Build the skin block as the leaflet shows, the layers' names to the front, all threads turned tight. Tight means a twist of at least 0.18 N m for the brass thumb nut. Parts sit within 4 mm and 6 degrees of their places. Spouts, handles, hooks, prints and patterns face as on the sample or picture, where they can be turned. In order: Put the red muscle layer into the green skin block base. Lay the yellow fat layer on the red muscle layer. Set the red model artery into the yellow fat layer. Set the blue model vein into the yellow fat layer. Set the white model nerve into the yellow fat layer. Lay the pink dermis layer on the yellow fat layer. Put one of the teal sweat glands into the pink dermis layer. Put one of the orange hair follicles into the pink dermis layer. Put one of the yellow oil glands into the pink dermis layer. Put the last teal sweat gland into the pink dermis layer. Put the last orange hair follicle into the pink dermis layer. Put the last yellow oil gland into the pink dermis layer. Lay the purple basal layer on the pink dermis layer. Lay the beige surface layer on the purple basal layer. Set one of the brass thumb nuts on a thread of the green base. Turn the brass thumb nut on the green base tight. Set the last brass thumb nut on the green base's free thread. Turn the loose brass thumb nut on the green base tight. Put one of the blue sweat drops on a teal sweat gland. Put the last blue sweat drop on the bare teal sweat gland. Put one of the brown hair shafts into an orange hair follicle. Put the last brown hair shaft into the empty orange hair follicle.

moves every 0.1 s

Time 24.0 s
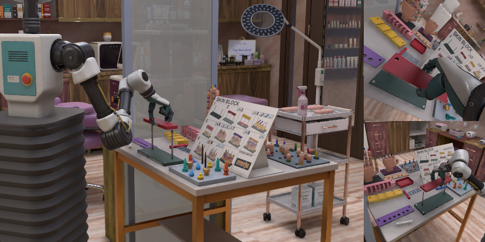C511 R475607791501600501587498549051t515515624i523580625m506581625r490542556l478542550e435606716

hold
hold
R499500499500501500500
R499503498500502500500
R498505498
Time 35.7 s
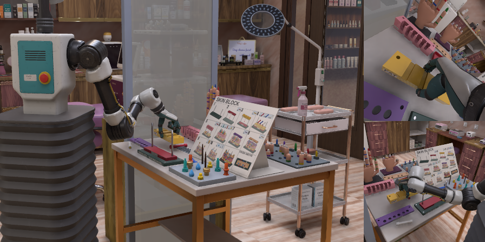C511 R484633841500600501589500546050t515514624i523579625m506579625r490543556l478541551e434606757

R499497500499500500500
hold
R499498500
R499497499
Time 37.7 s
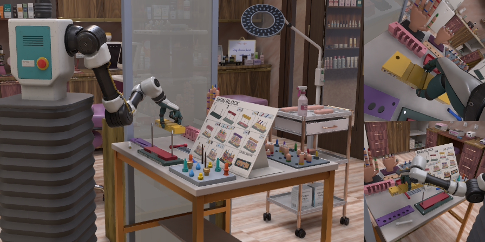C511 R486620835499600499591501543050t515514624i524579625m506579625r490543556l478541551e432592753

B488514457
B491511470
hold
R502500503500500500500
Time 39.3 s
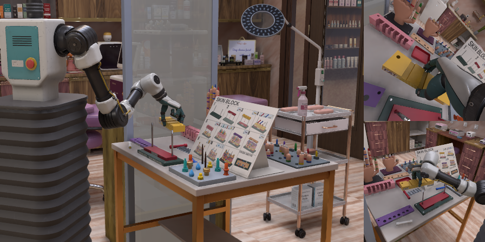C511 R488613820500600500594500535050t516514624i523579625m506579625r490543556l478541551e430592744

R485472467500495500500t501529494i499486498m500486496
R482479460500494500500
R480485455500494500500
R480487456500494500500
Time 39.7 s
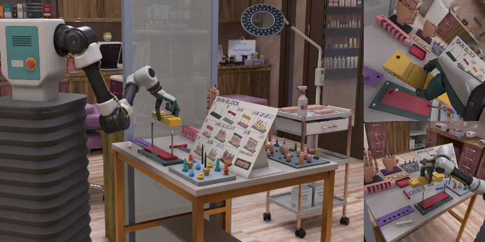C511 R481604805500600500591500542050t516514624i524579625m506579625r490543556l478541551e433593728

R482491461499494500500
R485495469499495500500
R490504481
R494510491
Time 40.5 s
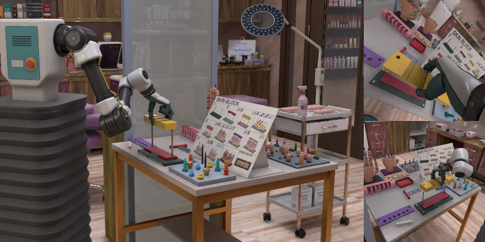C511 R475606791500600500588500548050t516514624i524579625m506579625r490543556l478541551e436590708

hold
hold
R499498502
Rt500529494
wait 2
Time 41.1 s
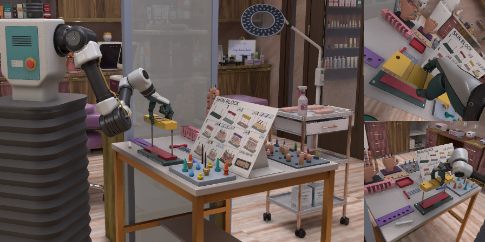C511 R475606791500600500588500548050t515514624i524579625m506579625r490543556l478541551e436591709

R498501500500499500500
R498504500500498500500
R498506500500498500500
R498505500
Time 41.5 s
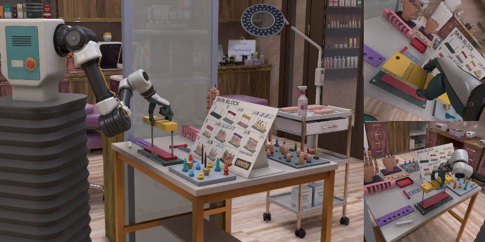C511 R475608791500600500587500549050t515514624i524579625m506579625r490543556l478541551e435590707

R498503500
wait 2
R499498501
hold
R499499501
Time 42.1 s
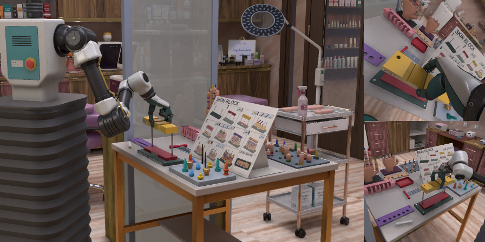C511 R475609791500600500587500550050t514514624i524579625m506579625r490543556l478541551e435591706

R499502501
R499503501
hold
hold
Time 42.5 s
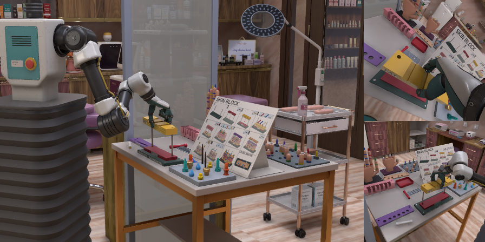C511 R475610791500600500587500550050t514514624i524579625m506579625r490543556l478541551e434591706

R499495501
R499489501
R500485501
R499485501t503529494
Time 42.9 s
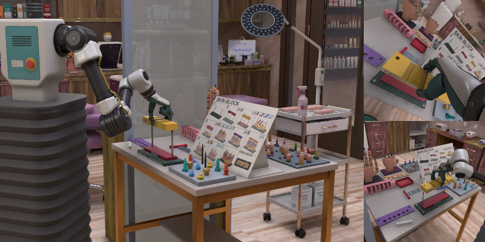C511 R475606791500600500587500550050t514514624i524579625m506579625r490543556l478541551e436590707

R499489501
R498494501
hold
hold
hold
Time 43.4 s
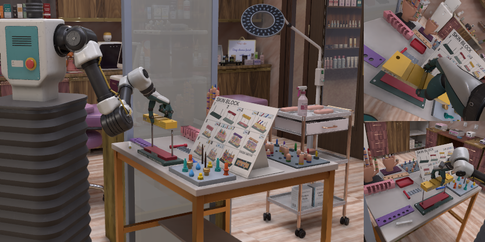C511 R475605791500600500587500550050t515514624i524579625m506579625r490543556l478541551e437590708

R500502501499501500500
R500506502
R499509502499501499500
R499507501
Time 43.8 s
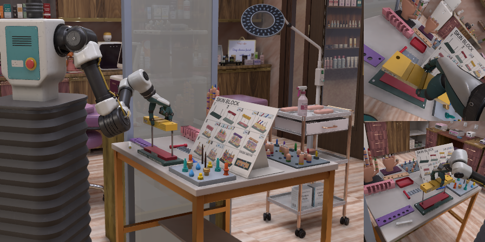C511 R475608791501600499587500548050t515514624i524579625m506579625r490543556l478541551e435591709

R498504500
R499500500
hold
hold
R499507501
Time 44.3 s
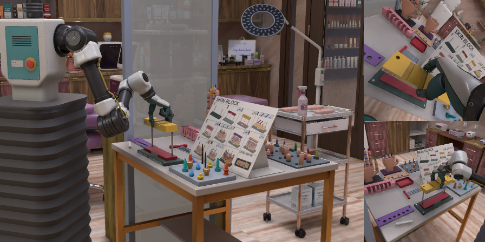C511 R475609791501600499587500548050t515514624i524579625m506579625r490543556l478541551e434591708

R499517501
R498526501
R498528500
R498533500
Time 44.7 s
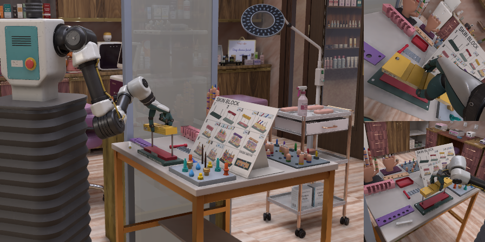C511 R475614792502600500587499549050t515513624i523578625m506578624r490543556l478541551e429593707

R499541499t503532493i499485498m500485497
R500540500t503533491i499484497m500485496
R500531501t500527493i499487497m500489497
R500527500t499523495i499491498m500492498
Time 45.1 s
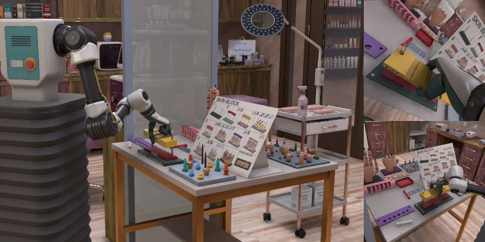C511 R475630791501600498587500549044t517516624i524576625m507574624r490542555l478541551e424594707

R500522500t499516497i499494499m500495499
R500515500t500506500i500498500m500498500
Rt500499500i500501500m500501500
R500503500t500497500i500503500m500503500
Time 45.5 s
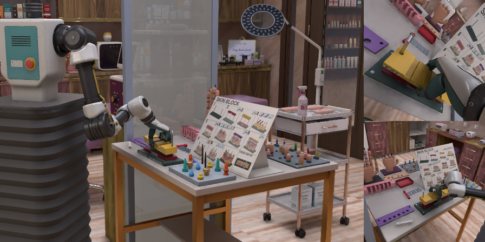C511 R475636791501600498587500549047t517514624i524577625m507576625r490542555l478541551e421595707

Rt500496500i500504500m500504500
Rt499491500i500511500m500512500r501497503l500499504
R499498501i500508500m499512500r500498506l500499503
Rt499496500m499510500r500499504l501498505
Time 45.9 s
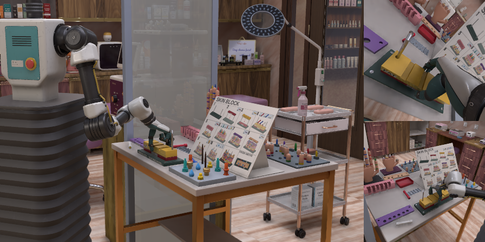C511 R475636791501600499587500549062t516508624i524585625m507584625r490541557l478541553e422595706

Rt499500500m500502500r500500506l501499503
R499497501m500498500
R499489501r500500504l500500502
R499479501t500494500i500506500m500504500r500500502
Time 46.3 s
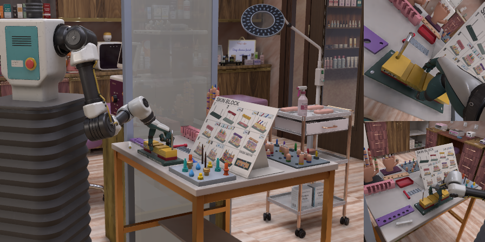C511 R475635791501600499587500549067t515506624i524587625m506588625r490540564l478539557e422595706

R500472502t500483499i500514501m500517500r500500502l500500502
R502473506t500483498i500514500m500518500
R506481516498501499500t500489498l501500502
R510493527497502499500t500496499i500505498
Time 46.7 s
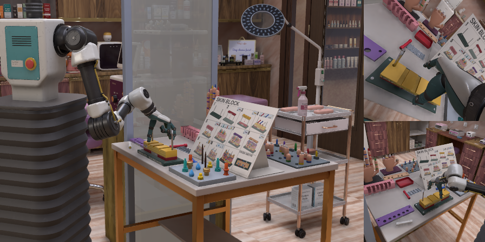C511 R476626793501600499587500548096t515490623i524601626m506605625r490540566l478539558e425595710

R515501539496502498500i500506498
R519504547495502497500
R521505552495503497500
R521505551495503497500
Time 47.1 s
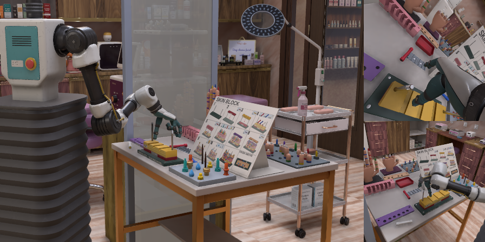C511 R483627808503600493589500546096t515488623i524604625m506607625r490540566l479539560e425596733

R521505551495503497500
R520505549495502497500
R519506546496502497500
R516508540496502497500
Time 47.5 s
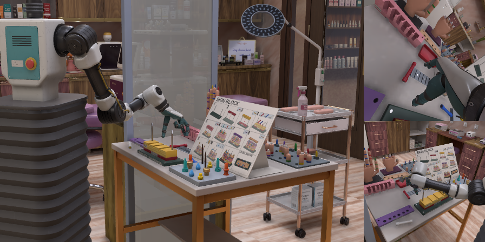C511 R493630830506599484591501542096t515488623i524604625m506607625r490540566l479539560e427588758

R511512527
R505515514499501498500
R501512503
hold
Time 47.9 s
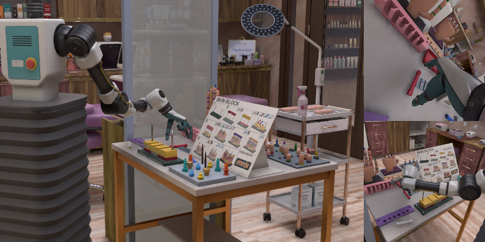C511 R496635838508598481591500541096t515488623i524604625m506607625r490540566l479539560e428582768

R499499499
hold
hold
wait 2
R499498498
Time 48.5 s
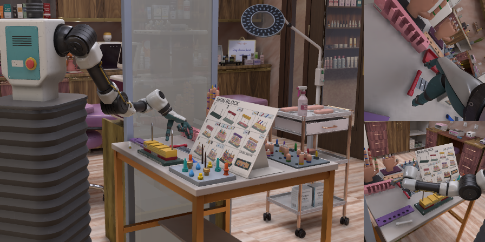C511 R496636838508598482591500541096t515488623i524604625m506607625r490540566l479539560e428582768

hold
hold
hold
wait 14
R499508500500501500500
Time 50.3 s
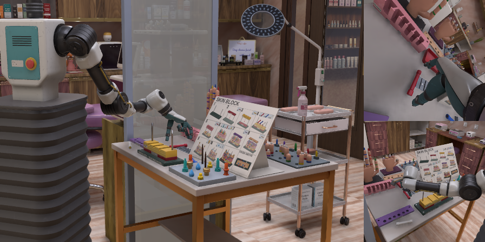C511 R496636838508598482591500541096t515488623i524604625m506607625r490540566l479539560e428582767

R499518500t500510502i500494501m500494500
R498521500i500490501m500488500
R499516500t500509501i500492500m500489500
R499508499t500505500i500499499m500495500
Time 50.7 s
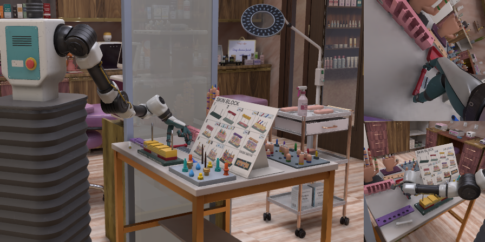C511 R496643838508598482592500540086t515495624i524596626m506596625r490540566l479539560e428581769

R499503498t500504501i500504500m500501500
Rt501510502i500500501m500498500r500500498l500500498
Rt501514502i500496501m500493500r500500497
Rt501514501i499493501m500492500r500500497l501500497
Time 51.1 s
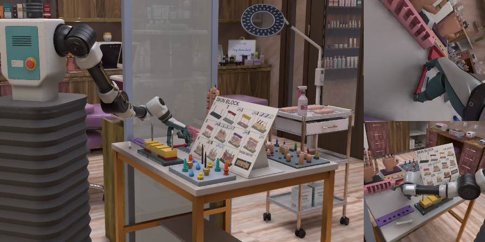C511 R496644838508598482592500540085t515498625i524600626m506597625r490540565l479539558e428581769

Rt500514501i499492501m500492500r500500497
Ri499490501m501494500r500500497l501500498
R499493499t501513500i499487501r500500497l500500498
R498483499r500500497l500500498
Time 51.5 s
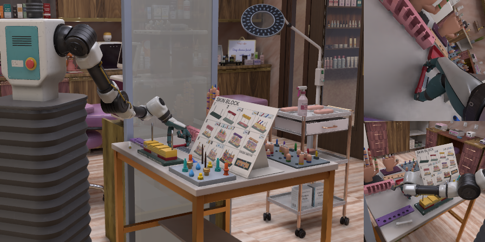C511 R496644838508598482592500540079t514501625i524600625m506590625r490540562l479539556e428581769

R498474495501500501500t501512500i499491501m501500500r500500497l500500498
R496473487501499501500t501509500i499493501m500502500l500501498
R493477474503499501500t501506500i498494501m500503500r500501498l500501498
R489481461504498502500t501504500i498494501m500503500
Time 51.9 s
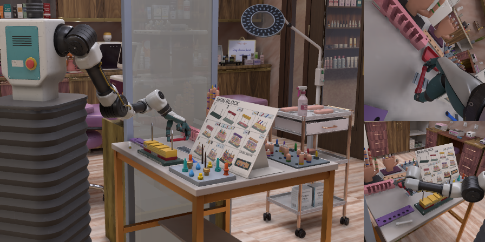C511 R495635833507598484591500541080t515500624i524601624m506591625r490540558l479540553e427586761

R485483452505497503500t501502500i499495501m500504500r499502500l500501500
R478482450506497503500t501502501r499501502l500500502
R470482454506497503500t501502501i499496501r500500503l500499503
R461482461506497503500r500500503l501499503
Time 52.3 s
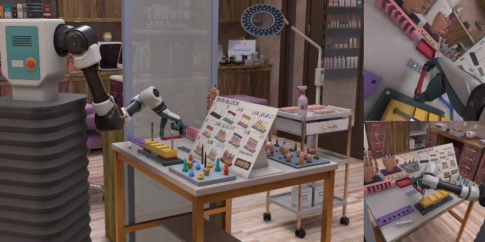C511 R488629817505599491590500544083t515498624i524600625m506594625r490541559l478541554e425595737

R458484469505497503500i499495501m501500500r500500503
R459488475505497503500t500508501i499493502m501498500r500500501
R467495482504498503500t500510501i499492502m500496500r500501498l500501498
R479506490t500511501r500500497
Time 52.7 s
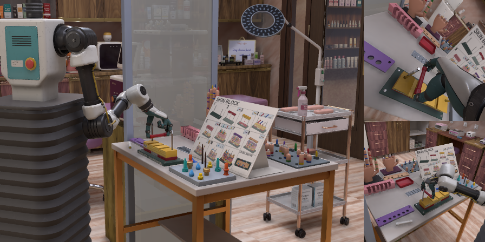C511 R473624805502600499588499547083t515498624i524599625m506593625r490541562l479540556e416598723

R489512496t500512501i499491501m500497500r500500497
Rt501511501i499492501m501499500r500501497l500501498
Rt501510501i500493501m501500500r500501497
Rt501508501i500494501m501501500l500501498
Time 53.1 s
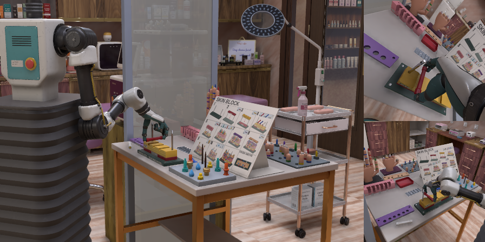C511 R469627803500600500588500548081t515499624i524599625m506591625r490542557l478542552e413598721

R499499500t501506500m500502500l500500499
Rt501505500i499495501r500500501l500499500
R498502500500502500500l501499501
R498506499500504500500t501504501r500500502l501499502
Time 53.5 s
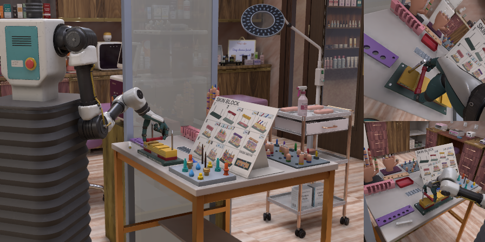C511 R468628803500600500589500546082t515499624i524600625m506592625r490542558l478541552e413598721

R498509499500504500500t501503501i499496501m500501500r500500502l501499502
R498510500t501502501i499497501
R499508500t500501500i500499500r500500499l500500499
R499504500t500500499i500501500
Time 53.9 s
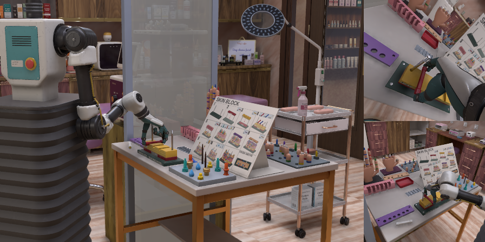C511 R468632802500600500590500544084t515498624i524600625m506593625r490542559l479540553e411598721

Rt500498500i500503500m500503500
Rt500495500i500504500m500505500
R499499501t500490499i500505499m500512500r500500502l500500502
Rt500493499i500503499r500500504l501498503
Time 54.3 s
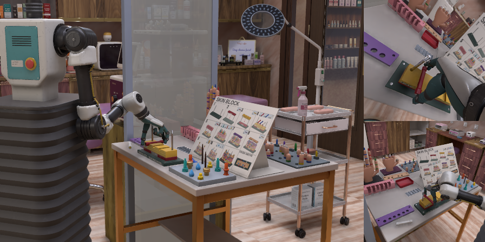C511 R468632802500600500590500544096t515490624i524606624m506602625r490542559l478540554e411598721

Ri499500500r500499503l500499505
Ri500499500
Rr499500502l500500503
Ri500501500r499500503
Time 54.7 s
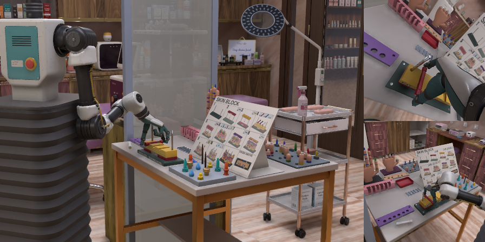C511 R468632803500600500590500544096t515488623i524602626m506605625r490541562l478539558e411598721

R499499501r500500502l501500502
Rr500500502
Rr500500502
hold
Rr500499501
